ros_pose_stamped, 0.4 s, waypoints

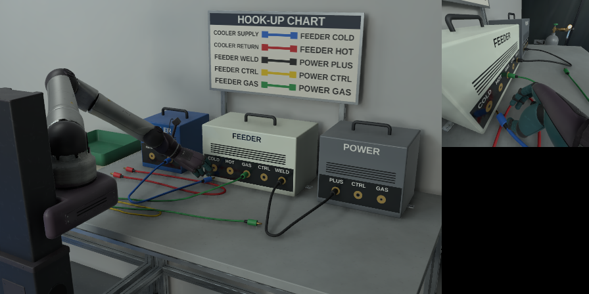R 641 -56 886, 62 -1 -79, -1 -100 0, 25, tips 15 27 124, 24 66 126, 6 67 125, -10 40 66, -22 39 59. Base. Camera -831 -997 1547, 82 48 -31, 50 -86 -2
pose: {position: {x: 0.6408, y: -0.0558, z: 0.8861}, orientation: {x: 0.945, y: -0.005, z: 0.326, w: 0.003}}
gripper: {position: 0.0248}
thumb: {thumb_x: 0.0147, thumb_y: 0.0267, thumb_z: 0.1241}
index: {index_x: 0.0241, index_y: 0.0665, index_z: 0.1257}
middle: {middle_x: 0.0059, middle_y: 0.0667, middle_z: 0.1254}
ring: {ring_x: -0.0098, ring_y: 0.0398, ring_z: 0.0656}
little: {little_x: -0.0216, little_y: 0.0394, little_z: 0.0591}
base: {forward: 0.0000, left: 0.0000, turn_left: 0.000}

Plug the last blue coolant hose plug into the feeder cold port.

pose: {position: {x: 0.6297, y: -0.0556, z: 0.8878}, orientation: {x: 0.945, y: -0.005, z: 0.326, w: 0.004}}
thumb: {thumb_x: 0.0149, thumb_y: 0.0267, thumb_z: 0.1240}
index: {index_x: 0.0241, index_y: 0.0666, index_z: 0.1257}
middle: {middle_x: 0.0059, middle_y: 0.0662, middle_z: 0.1254}
ring: {ring_x: -0.0098, ring_y: 0.0399, ring_z: 0.0655}
little: {little_x: -0.0215, little_y: 0.0388, little_z: 0.0584}
base: {forward: 0.0002, left: 0.0001, turn_left: 0.000}
